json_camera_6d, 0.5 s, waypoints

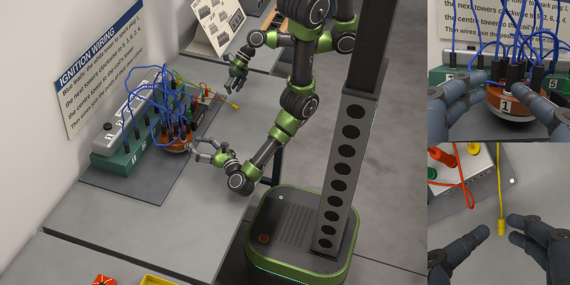R 79 -219 2199, -17 69 71, 66 -45 60, 20, tips 0 -19 145, 12 18 146, -12 18 146. L -68 4 1936, -87 -43 24, 47 -60 64, 28, tips 0 23 146, 12 -22 147, -12 -22 147. Base. Camera 1420, 0 -73 -68
{"right": {"position": [0.079, -0.219, 2.199], "rotation": [-0.734, -0.566, 0.376, 0.658, -0.455, 0.600], "gripper": 0.020, "thumb": [0.000, -0.019, 0.145], "index": [0.012, 0.018, 0.146], "middle": [-0.012, 0.018, 0.146]}, "left": {"position": [-0.068, 0.004, 1.936], "rotation": [0.138, -0.673, -0.727, 0.473, -0.601, 0.645], "gripper": 0.028, "thumb": [0.000, 0.023, 0.146], "index": [0.012, -0.022, 0.147], "middle": [-0.012, -0.022, 0.147]}, "base": [0.000, 0.000, 0.000]}

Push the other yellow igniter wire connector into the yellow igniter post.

{"right": {"position": [0.088, -0.188, 2.209], "rotation": [-0.635, -0.529, 0.563, 0.772, -0.462, 0.437], "gripper": 0.020, "thumb": [0.000, -0.019, 0.145], "index": [0.012, 0.018, 0.146], "middle": [-0.012, 0.019, 0.146]}, "left": {"position": [-0.068, 0.004, 1.936], "rotation": [0.137, -0.672, -0.728, 0.473, -0.601, 0.645], "gripper": 0.027, "thumb": [0.000, 0.023, 0.146], "index": [0.012, -0.021, 0.146], "middle": [-0.012, -0.022, 0.147]}, "base": [0.000, 0.000, 0.000]}
